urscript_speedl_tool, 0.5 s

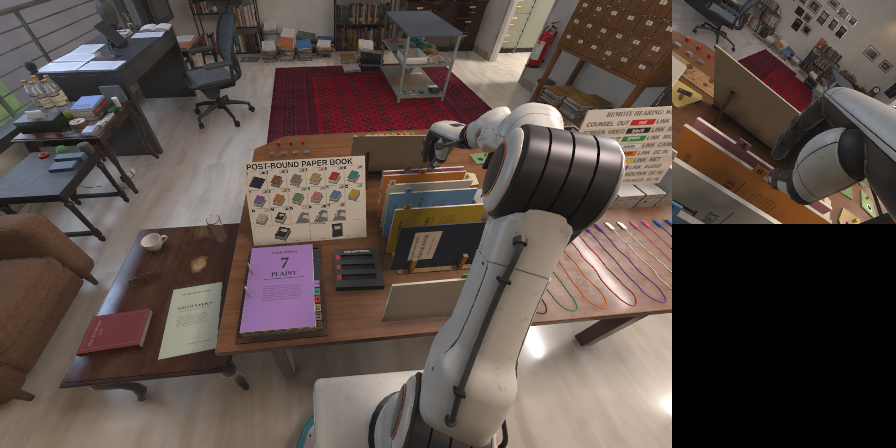R 313 538 782, -6 97 25, -15 -26 95, 14, tips 21 49 177, 30 84 178, 6 84 178, -18 85 173, -39 88 155. Base. Camera 802, 0 73 68, 100 0 0

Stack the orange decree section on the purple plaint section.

speedl(in_tool([-0.001, -0.002, 0.013, 0.00, 0.00, 0.00]), a=5)
rq_move(229)
set_thumb([0.000, 0.000, 0.000])
set_index([0.000, 0.000, 0.000])
set_middle([0.000, 0.000, 0.000])
set_ring([0.000, 0.000, 0.000])
set_little([0.000, 0.000, 0.000])
set_base([0.000, 0.000, 0.000])
